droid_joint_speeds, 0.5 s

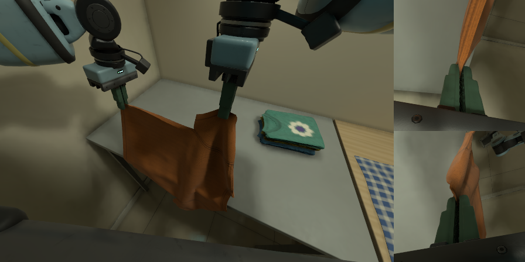R joints 143 18 -82 96 121 -101 12, 413 -27 1088, -12 4 -99, -94 31 13, 3. L joints 143 43 -101 96 105 -103 -58, 513 268 1006, -8 15 -98, -94 31 13, 3. Torso joints 357. Base. Head 6 49. Camera 209 8 1256, 66 7 -75, 10 -99 0

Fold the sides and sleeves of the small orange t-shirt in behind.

[-0.07, 0.03, -0.07, -0.10, -0.21, 0.00, -0.19, 0.95, -0.08, -0.14, -0.04, -0.21, -0.12, 0.18, -0.08, 0.95, 0.000, 0.000, 0.000, 0.000, 0.00, 0.00]
